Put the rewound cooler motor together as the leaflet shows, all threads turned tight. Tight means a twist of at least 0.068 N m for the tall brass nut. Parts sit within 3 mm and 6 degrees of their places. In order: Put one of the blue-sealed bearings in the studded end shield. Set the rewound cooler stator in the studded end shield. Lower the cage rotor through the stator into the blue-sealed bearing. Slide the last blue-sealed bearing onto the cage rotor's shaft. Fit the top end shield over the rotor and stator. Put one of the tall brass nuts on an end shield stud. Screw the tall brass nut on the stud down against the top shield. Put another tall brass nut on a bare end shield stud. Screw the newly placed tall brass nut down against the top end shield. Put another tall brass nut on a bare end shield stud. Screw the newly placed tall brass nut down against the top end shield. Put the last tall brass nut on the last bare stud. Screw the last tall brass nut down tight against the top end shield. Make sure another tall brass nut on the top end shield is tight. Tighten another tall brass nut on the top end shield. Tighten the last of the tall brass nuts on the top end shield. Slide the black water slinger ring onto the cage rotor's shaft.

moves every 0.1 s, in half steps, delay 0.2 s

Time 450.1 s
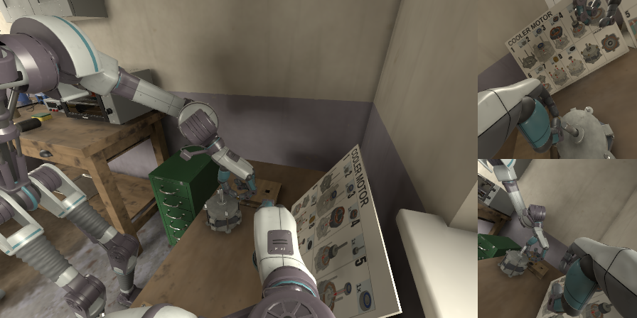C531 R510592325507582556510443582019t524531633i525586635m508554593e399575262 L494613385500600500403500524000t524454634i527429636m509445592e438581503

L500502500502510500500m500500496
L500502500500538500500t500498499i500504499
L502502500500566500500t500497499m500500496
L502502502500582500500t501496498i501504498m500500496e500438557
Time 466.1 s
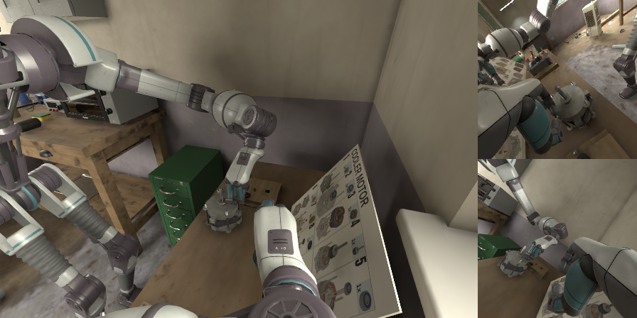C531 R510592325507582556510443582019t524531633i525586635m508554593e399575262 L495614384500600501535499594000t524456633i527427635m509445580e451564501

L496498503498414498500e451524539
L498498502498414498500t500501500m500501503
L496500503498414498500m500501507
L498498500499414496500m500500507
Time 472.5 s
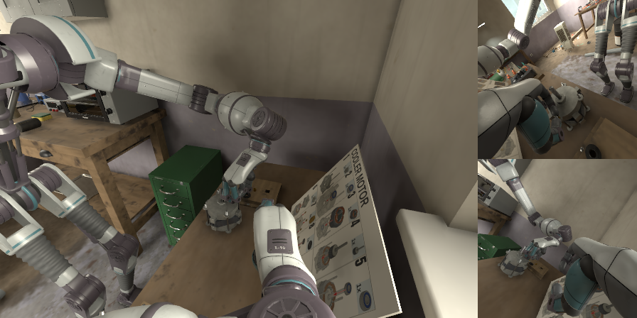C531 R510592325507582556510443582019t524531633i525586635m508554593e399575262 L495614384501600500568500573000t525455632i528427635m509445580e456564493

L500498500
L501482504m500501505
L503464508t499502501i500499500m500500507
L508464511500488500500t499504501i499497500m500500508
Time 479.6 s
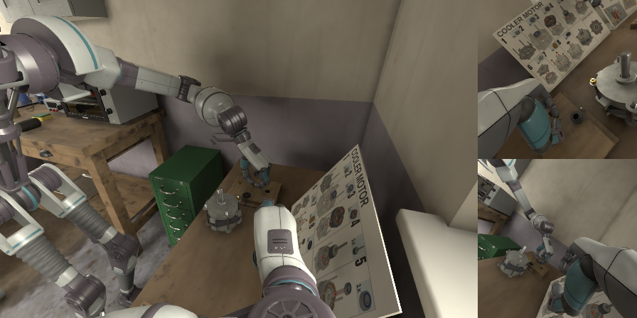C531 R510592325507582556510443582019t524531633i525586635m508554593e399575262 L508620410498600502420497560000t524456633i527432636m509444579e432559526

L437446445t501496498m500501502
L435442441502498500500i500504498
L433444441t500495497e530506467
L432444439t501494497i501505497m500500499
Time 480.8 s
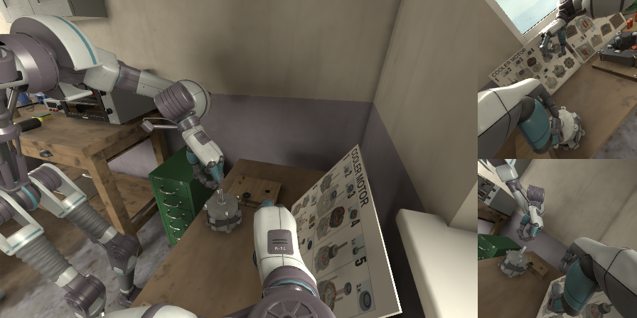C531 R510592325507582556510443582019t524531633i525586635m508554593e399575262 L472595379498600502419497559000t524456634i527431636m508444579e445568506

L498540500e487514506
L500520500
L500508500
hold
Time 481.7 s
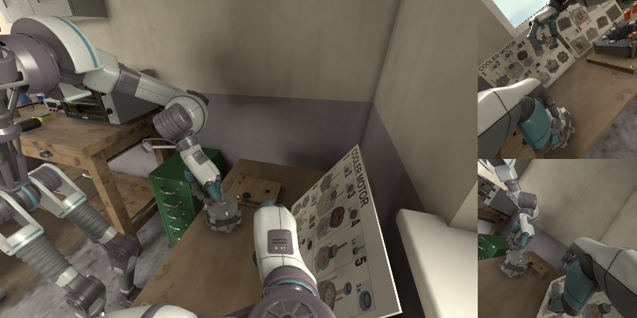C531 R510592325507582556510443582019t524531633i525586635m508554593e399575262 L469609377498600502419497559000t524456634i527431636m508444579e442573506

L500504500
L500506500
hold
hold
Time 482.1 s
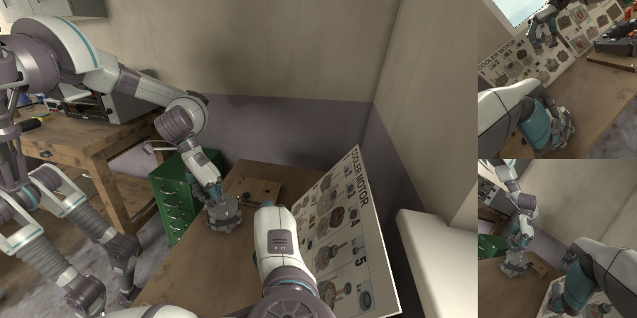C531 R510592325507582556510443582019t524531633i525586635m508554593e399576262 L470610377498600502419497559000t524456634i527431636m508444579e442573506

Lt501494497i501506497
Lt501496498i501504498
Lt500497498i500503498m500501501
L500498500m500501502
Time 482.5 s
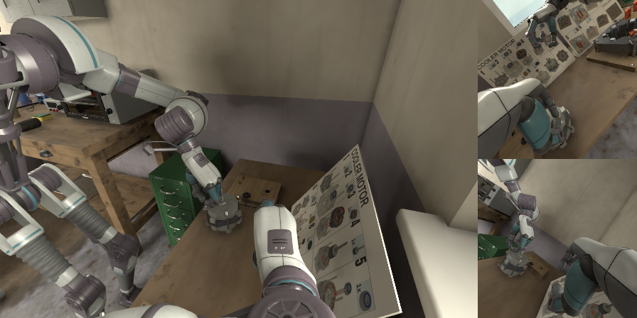C531 R510592325507582556510443582019t524531633i525586635m508554593e399576262 L470611377498600502419497559000t524456634i527432636m508444579e442574506

L500494500m500501503
hold
hold
hold
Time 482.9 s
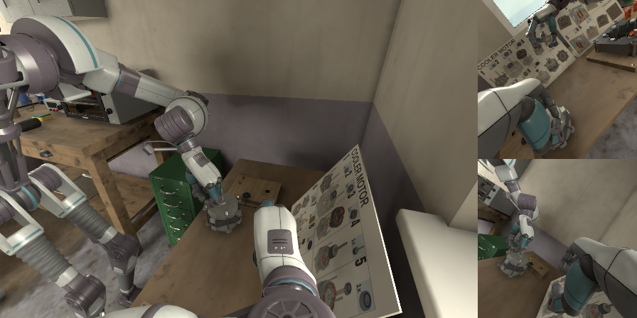C531 R510592325507582556510443582019t524531633i525586635m508554593e399576262 L470610377498600502419497559000t524456633i527432635m509445581e442573506

L500498500
L502498500
hold
L500502500
L500504500
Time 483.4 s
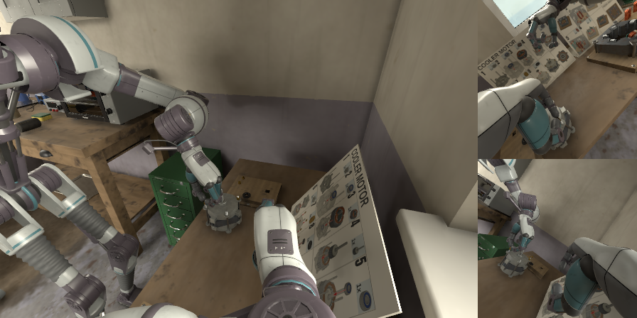C531 R510592325507582556510443582019t524531633i525586635m508554593e399576262 L470610377498600502419497559000t524456633i527431635m508445582e442573506

L500506500
hold
hold
hold
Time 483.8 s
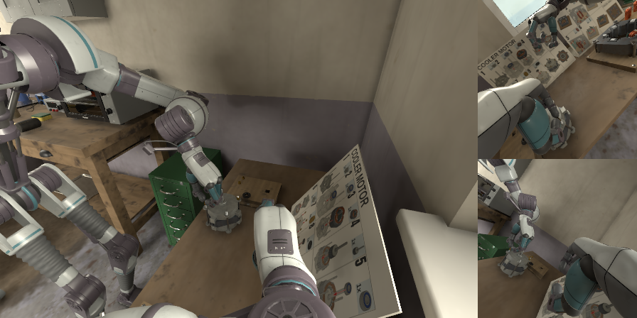C531 R510592325507582556510443582019t524531633i525586635m508554593e399576262 L470610377498600502419497559000t524456633i527431635m509445582e442573506

L500506500i501504498
L500510500500506500500t501496499
L500512498500538500500m500500499
L500508498500572500500
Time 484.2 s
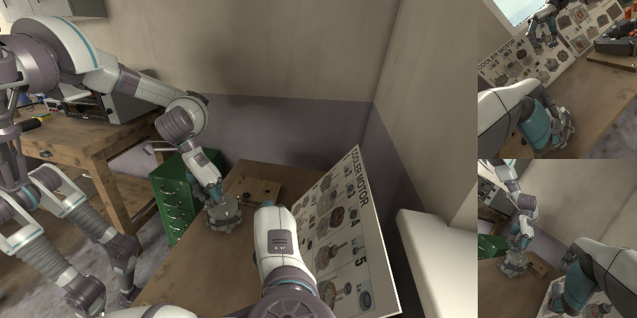C531 R510592325507582556510443582019t524531633i525586635m508554593e399575262 L470611377498600502419497559000t524456633i527432635m508445582e441574506

L502504498500590500500
L502502498498592502500t501494497i501505497m500499499
L500502498498588502500i501506497m500499498
L500502498498586502500t500493497i501507497
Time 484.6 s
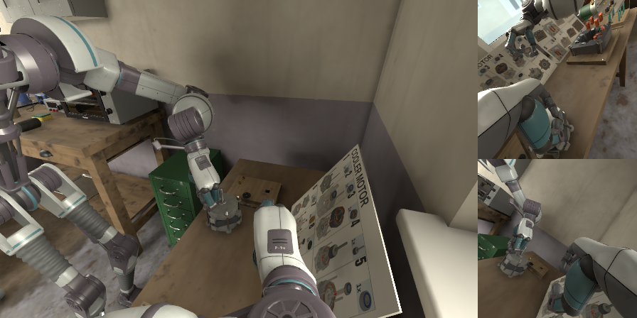C531 R510592325507582556510443582019t524531633i525586635m508554593e399575262 L470613376499600504450496586000t525456634i528432635m509445581e442567511

L500502498498586502500t500492496i501507496
L500502498498588502500i501508496
L500502498500590500500
L498502500500594500500m500500499e545496437
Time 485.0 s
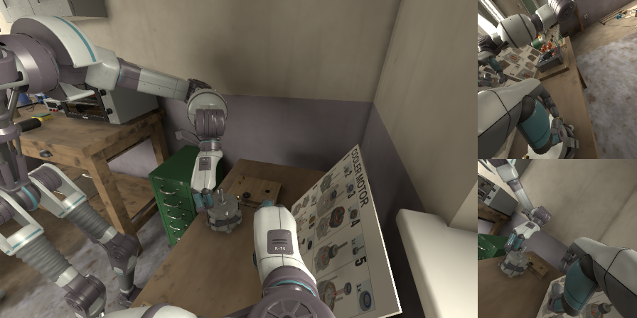C531 R510592325507582556510443582019t524531633i525586635m508554593e399576262 L470612376501600503509497600000t524456634i527431635m509444579e447560509

L500502500500584502500t500495498i501505498
L500502500500552502500t500499500i500501500m500500501
L502502502500514500500t500501500i500499500m500500501
L503502504499484494500
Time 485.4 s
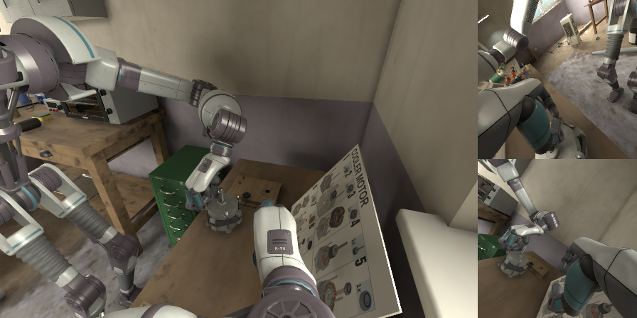C531 R510592325507582556510443582019t524531633i525586635m508554593e399576262 L469612375503600501560497580000t524455633i527431635m509444579e455560498

L503502504499460490500t500502500i500499500
L503502504498438488500t500502500i500499500
L503502506496422486500t500504500i499496500
L501500506496414486500t500503500i499496500
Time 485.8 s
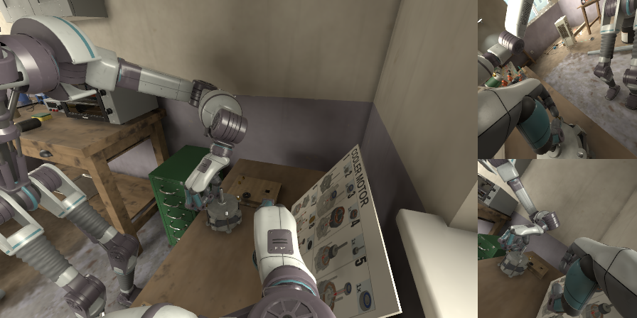C531 R510592325507582556510443582019t524531633i525586635m508554593e399576262 L470613375506600501561496579000t524457634i527430635m509444579e454560500

L499500504496414488500t500501500
L498498502494416489500i500498500
L500498502494414489500i500500499
L500498502495410491500m500501505e477546493
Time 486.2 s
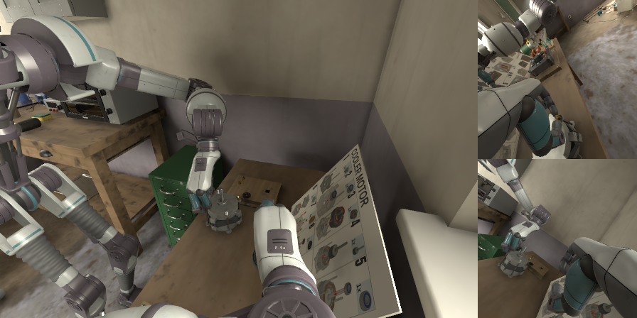C531 R510592325507582556510443582019t524531633i525586635m508554593e399576262 L470613377512599505509493599005t524460634i527425636m509444579e447561510

L498498502493406491500t500498500i500501500m500501513
L498498500495398493500t500495500i500504501m500501512
L498500500499388494500t500495500e501592407
L500498498501410496500t500496500i501505500
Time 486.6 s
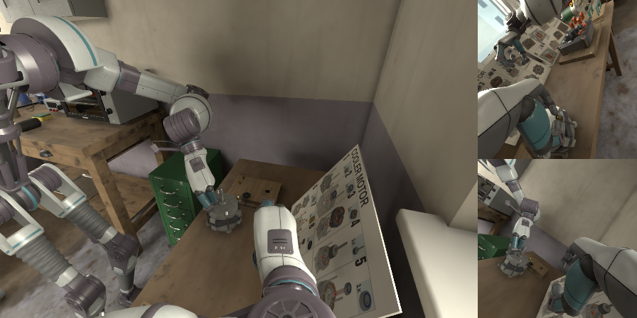C531 R510592325507582556510443582019t524531633i525586635m508554593e399575262 L470613377513599510449498586003t524459634i527425635m509446585e442569509

L498498498501452496500t500500499i500500499
Lt501498498i501502498m500500499
Li500503498m500500497
L500498500502510500500m500500496
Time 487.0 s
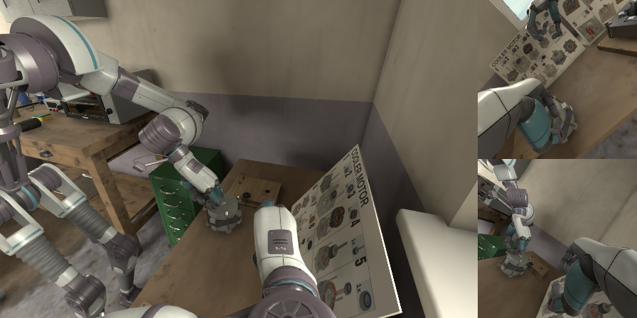C531 R510592325507582556510443582019t524531633i525586635m508554593e399575262 L470613378507599515411499545000t524455634i527429636m509446593e441583495

L502500498502524500500m500500496
L502500498500552500500t500498499m500500497
L502502500500586500500t500497499m500500497e498428583
L502502502498602500500t501496498i501503499m500500497
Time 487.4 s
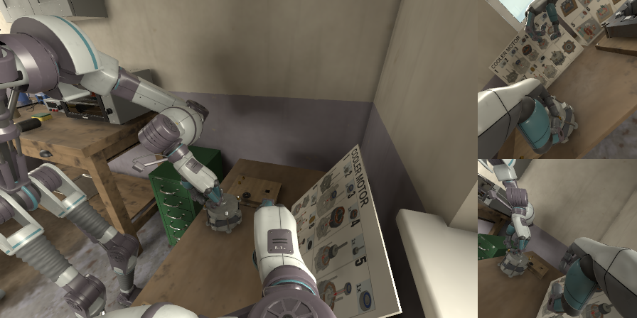C531 R510592325507582556510443582019t524531633i525586635m508554593e399575263 L470613378508598515412500547000t524455633i527430635m509446589e442582496

L502502502498596502500t501495499m500500497
L502502500498588502500t501495498i501505498m500500497
L502502500498584502500m500499497
L502502500496582503500i501507497
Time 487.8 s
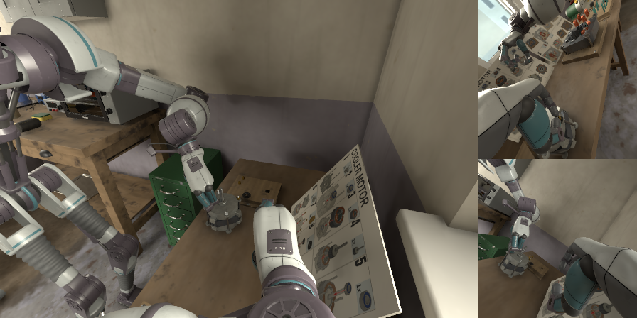C531 R510592325507582556510443582019t524531633i525586635m508554593e399576262 L470613377516598509452499588000t524454632i527429635m509446585e442568511

L502502500499580504500t500495498m500499498
L502504500501578504500m500500498
L504504499500580502500m500500498
L502504500500584502500m500500498
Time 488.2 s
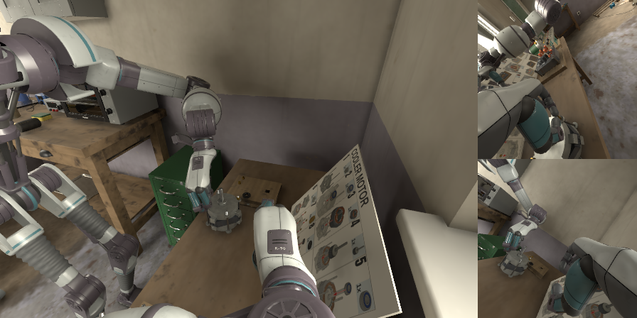C531 R510592325507582556510443582019t524531633i525586635m508554593e399576262 L470613376518598499509500600000t525454632i527429635m509445582e445558513

L502504500500576502500t500497499i501505498m500500499
L504504501500546502500t500499500i500501500m500500501
L504504501500514502500t500501500i500499500
L502504502502486502500e497492508
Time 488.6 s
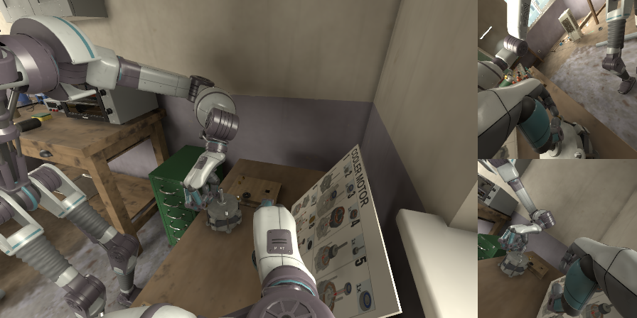C531 R510592325507582556510443582019t524531633i525586635m508554593e399576262 L470613375514598489561500579000t524453632i527429635m509444579e452557506

L503502504502464500500t500502500i500499500
L503502504500442500500t500502500i500499500
L501502504500428500500t500503500i499498500
L500500502498422500500i499498500
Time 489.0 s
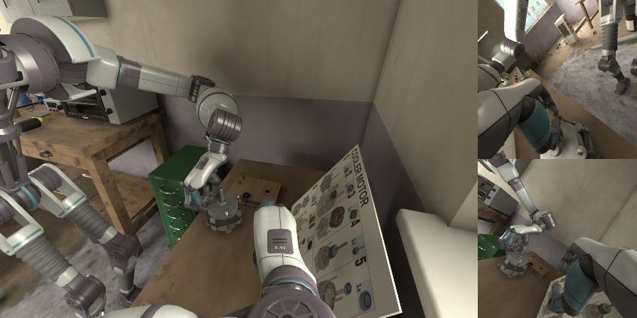C531 R510592325507582556510443582019t524531633i525586635m508554593e399575262 L470613375514599489563500578000t524454632i527427635m509444580e452556506

L500498502498422498500i500498500
L498500502498422498500i500499500
L498498502500422498500t500501500m500501505
L498500500500418498500t500501501m500501509
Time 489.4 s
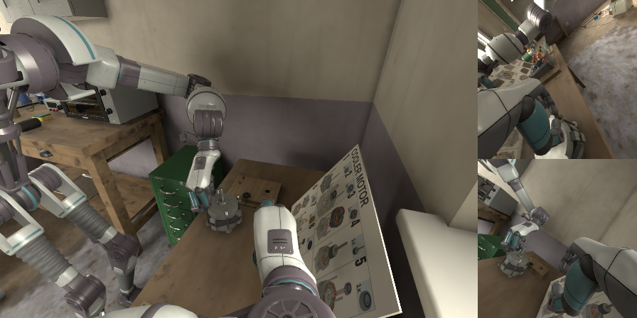C531 R510592325507582556510443582019t524531633i525586635m508554593e399575262 L471613376517599498516500599002t524457632i527425635m509444581e446557513

L498500500500414498500t500501501m500501509e490554473
L498500500500408498500t500499501i500501500m500500507
L498498500500398498500t500495500i500505500m500500504
L498498498500390498500e510592402
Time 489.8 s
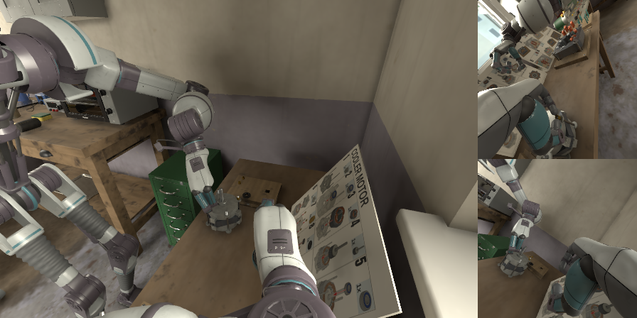C531 R510592325507582556510443582019t524531633i525586635m508554593e399575262 L470613377515599507460499592003t524458633i527424635m509446589e442565512

L498498498501418496500t500496500i501505500
L498498498501460496500t500500499i500501499
Lt501498498i500502498m500500498
Lm500500496
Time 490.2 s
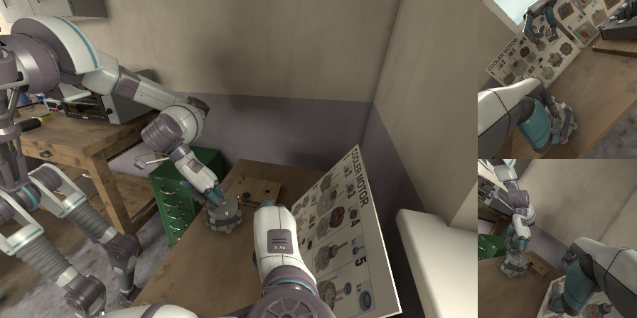C531 R510592325507582556510443582019t524531633i525586635m508554593e399576262 L470613378507599514412500547000t523455634i527429636m509446593e443580497

L500500500502500500500t501497499i500503499
L502500500502512500500m500500496
L502500500502528500500m500500497
L502502500500558500500m500500496
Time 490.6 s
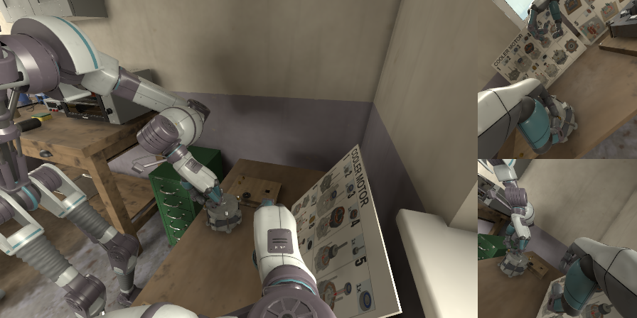C531 R510592325507582556510443582019t524531633i525586635m508554593e399576262 L469613378508599515410500543000t524454632i527429634m509446589e443581495

L502504500500590502500t501495498i501503499m500500496e492422584
L502504502498602502500
L502502502498596502500m500499497
L502504500496588503500t501494498i501505498
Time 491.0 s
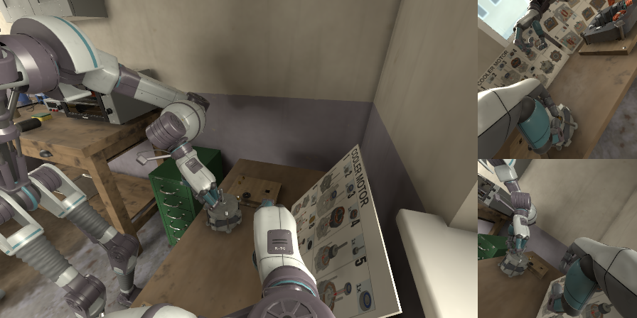C531 R510592325507582556510443582019t524531633i525586635m508554593e399575262 L470613377513598513433499574000t524455633i527430635m509446584e443573505

L504504499498582502500
L502504500498578502500t501494497i501506498m500500499
L504504501498576502500
L504504499498578502500t501493497i501507497m500500498
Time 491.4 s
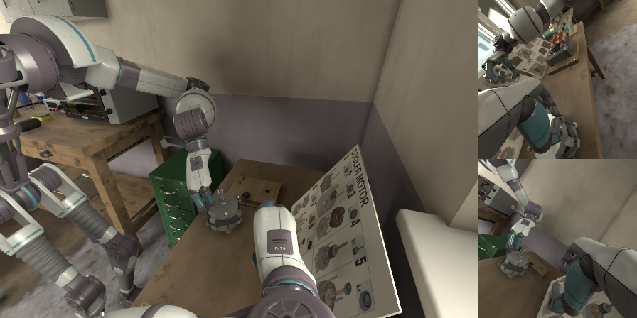C531 R510592325507582556510443582019t524531633i525586635m508554593e399575262 L470613376518598504484499599000t524454633i528429635m509445582e444559514

L502506500500580502500
L502506500500584502500
L504506499500572502500t501496498i500504498
L504506501500544502500t500499500i500501500m500500501
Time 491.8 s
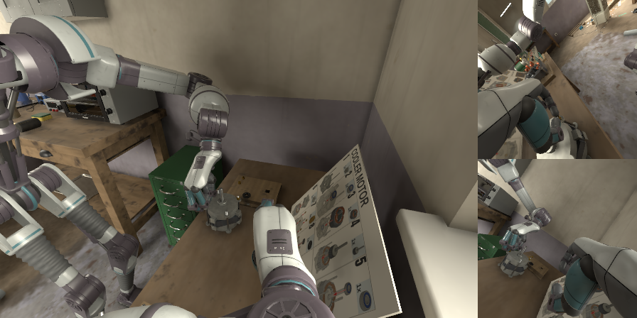C531 R510592325507582556510443582019t524531633i525586635m508554593e399575262 L470613375516598492544500590000t524454633i528429635m509445580e449554511

L504504501502512500500t500501500i501500500
L504504501502484500500t500502500i500499500e499492508
L503504504502460500500
L503504504500438500500t500502500i500499500
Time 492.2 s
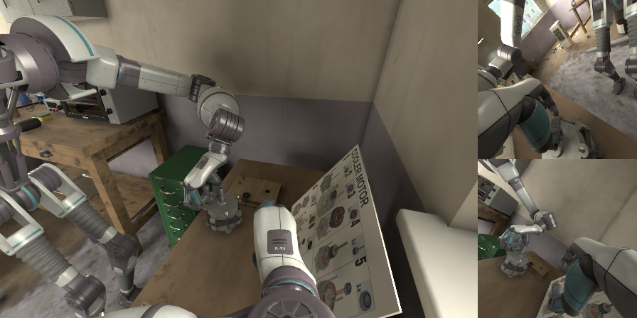C531 R510592325507582556510443582019t524531633i525586635m508554593e399575262 L470613375512598487571501570000t524453633i528428635m509445580e453555505

L501502504500426500500t500503500i500498500
L499500504498420500500i500498500e459526534
L498498502498420500500i500498500
L498500502498420498500i500499500m500500501
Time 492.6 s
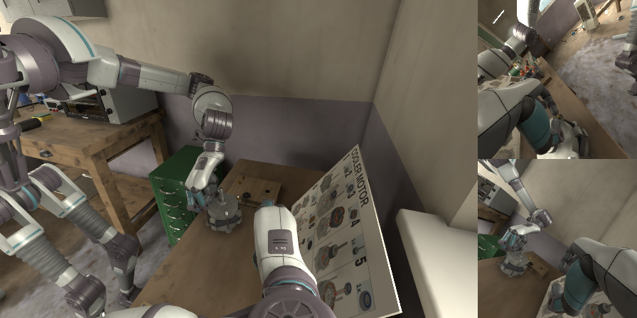C531 R510592325507582556510443582019t524531633i525586635m508554593e399575262 L471613376516599493546499589000t524456633i528427635m509445580e449554511

L500498502500418498500i499500500m500501506
L498498500500414498500m500501509
L498498500500412498500m500501509
L498500500499406496500t500498500i500502500m500500507
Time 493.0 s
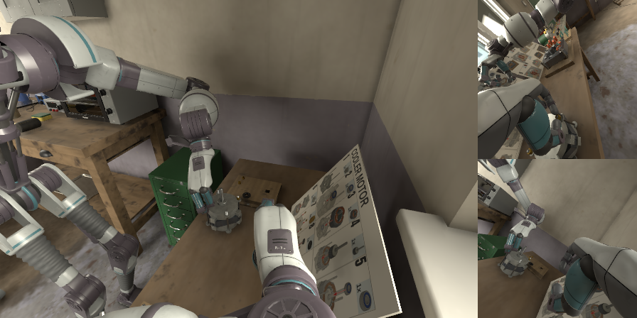C531 R510592325507582556510443582019t524531633i525586635m508554593e399575262 L471613377517599502492499600003t524458633i528424635m509445581e443561514

L498500500500394498500t500495500i500504500
L496500501500394498500i500504500e506588400
L498496498501428496500t500496500i501504500
L498498498503470495500t500502500i500504500
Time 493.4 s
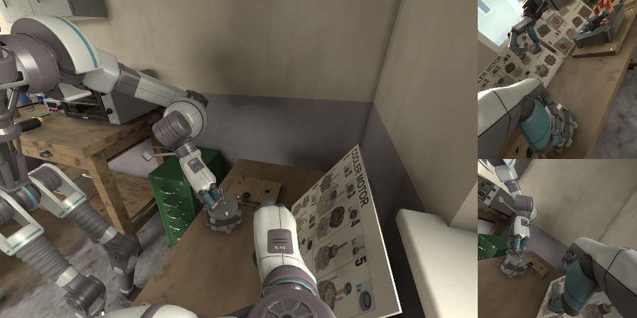C531 R510592325507582556510443582019t524531633i525586635m508554593e399575262 L470614378510599512427499569000t524456633i527427635m509446593e441576504

Li500504501
L500502502502504500500t501498499i500501499m500500499
L500502502502516500500t501496498i501502498m500500497
L500502502500536500500m500500496
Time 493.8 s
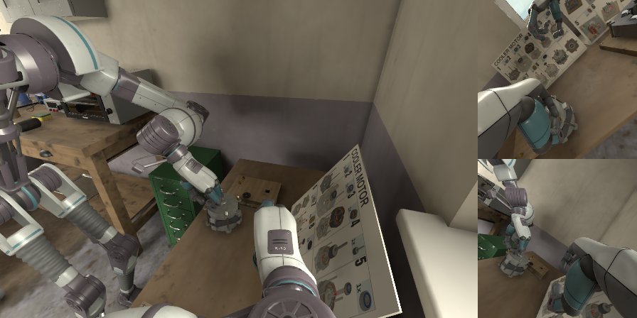C531 R510592325507582556510443582019t524531633i525586635m508554593e399575262 L470613378508599515410500543000t524456633i527430636m509446593e442583494

L500502500500570500500t500496499i500503499m500500496
L502502500500596502500m500500496e497416587
L502502502498600502500m500500497
L504502501496592503500t501496499i501505498m500500497
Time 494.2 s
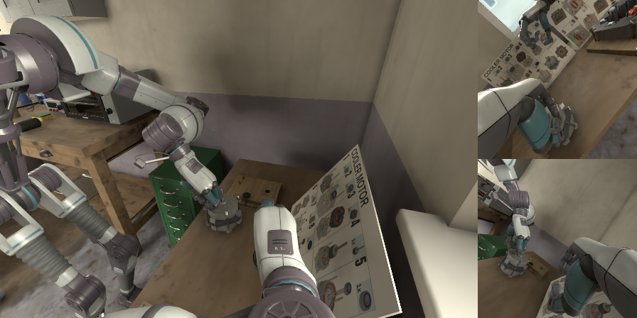C531 R510592325507582556510443582019t524531633i525586635m508554593e399576262 L470613377512598514424500565000t524455632i527430635m509446589e442578502

L502504500496586503500m500500497
L502504500498582502500t501496498i501506497m500500497
L502504500498580502500t501495498i501507497m500499497
L502504500498580502500m500499497
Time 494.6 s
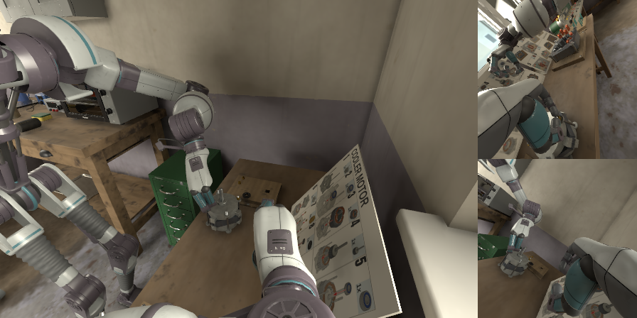C531 R510592325507582556510443582019t524531633i525586635m508554593e399575262 L470613377518598504480499598000t524454633i527430635m509446585e443562513

L502504500498580502500t501494498m500499497
L502504500500582502500i502508496
L502504500500582502500i502507497m500500498
L502504500500562502500t500498499i500503499m500501500
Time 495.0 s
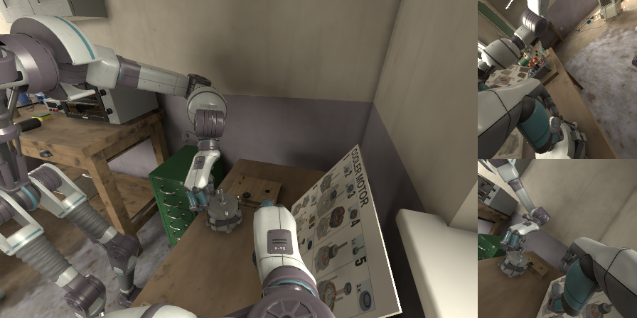C531 R510592325507582556510443582019t524531633i525586635m508554593e399575262 L470613376517598494536500593000t524454633i527429636m509445581e448556512

L502504502502532502500t500501500i499500500m500500501
L502504502502498502500
L502504502502474502500t500502500i500499500
L503504504500452500500t500502500e481492533
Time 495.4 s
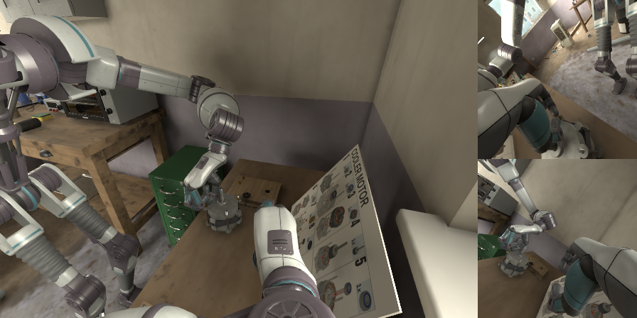C531 R510592325507582556510443582019t524531633i525586635m508554593e399575262 L470613375512598487571500570000t524453632i527429636m509445580e453557504

L503502504500434500500t500503500i500498500
L501500504500424498500t500503500i500497500
L500500502498422498500
L500498502498422498500
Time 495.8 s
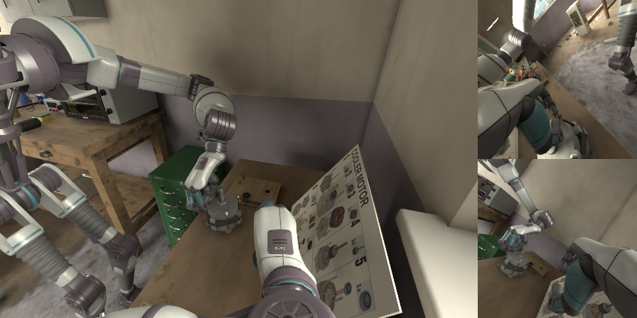C531 R510592325507582556510443582019t524531633i525586635m508554593e399576262 L470613376515599491553500585000t524455633i527427636m509445581e450555509

L498498502498422500500m500500502
L498498500498422498500m500501506
L498500500500416498500t500501501m500500507
L498498500500412498500m500500507e493560465
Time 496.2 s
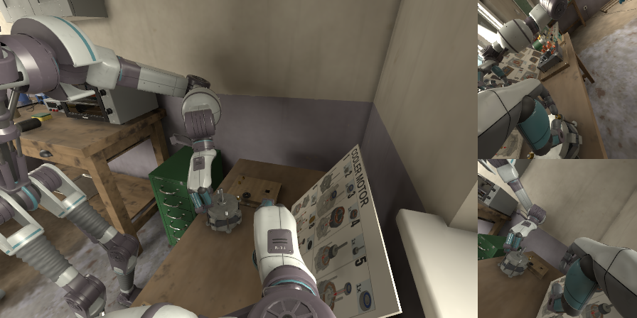C531 R510592325507582556510443582019t524531633i525586635m508554593e399576262 L471613377517599502495499600003t524458632i527424636m509445581e444558514

L498498500500404498500t500497501i500504500m500500507
L498498500500392498500t500495500i500506500
L498498498502398498500t500495500e510582404
L498496498501438496500t500496500i500500499
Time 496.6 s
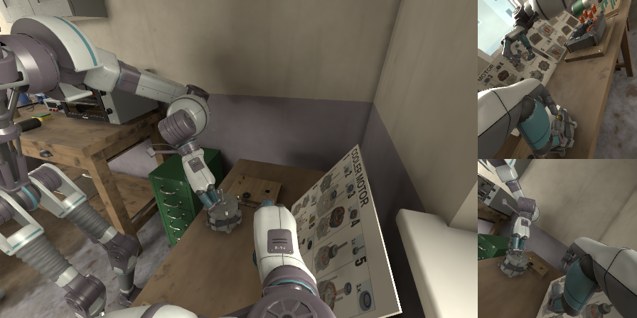C531 R510592325507582556510443582019t524531633i525586635m508554593e399575262 L470613378512599510439499579002t524458633i527425636m509445591e442570508

Lt501499499i501503498m500500499
Lt502498498i501503498m500500497
Lt501498498i501504499m500501496
L500502498502504500500m500500496
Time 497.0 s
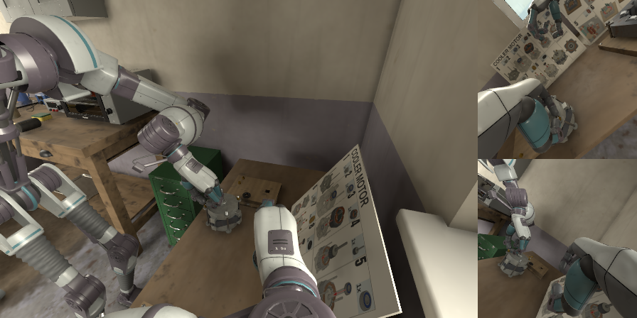C531 R510592325507582556510443582019t524531633i525586635m508554593e399575262 L469613378507599515410500543000t523454634i527429635m509445593e443580496

L500502498502518500500m500500496
L502502500500542500500
L502502500500576502500
L502504502500598502500e494418586
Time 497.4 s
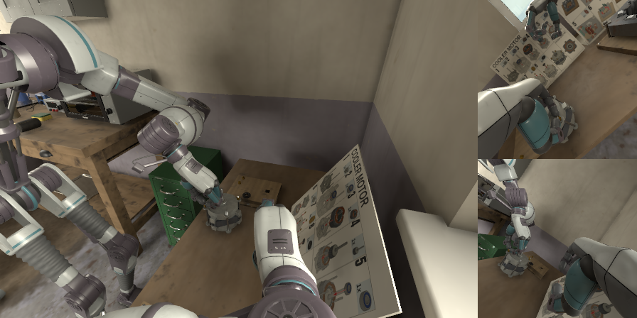C531 R510592325507582556510443582019t524531633i525586635m508554593e399575263 L470613378509598516412500548000t524455633i528430635m509445588e444579496

L502502502498600500500
L502504502496592503500
L502504500496586503500
L502504502498580502500t500497499i500504498m500500498
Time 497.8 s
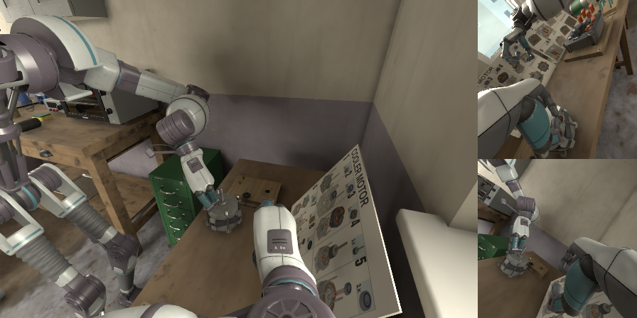C531 R510592325507582556510443582019t524531633i525586635m508554593e399575262 L470613377516598509455499589000t524455633i528429635m509446586e443566510

L502504502498578502500
L504504501498576502500t501496499i501506498m500500497
L504504499500578502500i501507497m500500497
L504504499500582502500t501495498
